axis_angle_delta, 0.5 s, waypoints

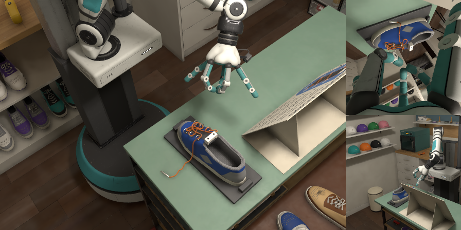R 582 100 208, 33 -60 -73, 30 -67 68, 12, tips 0 -14 133, 113 -37 129, 8 11 133, -8 11 132, -112 -37 129. Base. Camera 1087 -420 1114, -48 33 -81, 66 75 -8

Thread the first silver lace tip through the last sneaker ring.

position: 0.4 -0.3 -1.3; rotation: -0.36 0.62 0.70 53.5; gripper: 1.2; thumb: 0.0 0.0 0.0; index: 0.0 0.0 0.0; middle: 0.0 0.0 0.0; ring: -0.1 0.0 0.1; little: 0.0 0.0 0.0
base: 0.0 0.0 0.0
